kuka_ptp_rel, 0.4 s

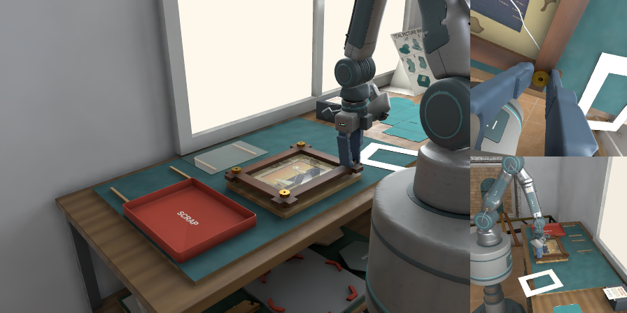R joints 7 24 139 -13 16 165, 383 -60 71, 1 -6 -100, 34 -94 6, 24. Torso joints 227. Base. Camera -416 672 557, 83 -39 -40, -45 -89 -6

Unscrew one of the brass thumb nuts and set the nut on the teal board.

PTP_REL {A1 0.04, A2 -0.15, A3 0.35, A4 1.52, A5 -1.68, A6 -25.95}
GRIP(14.3)
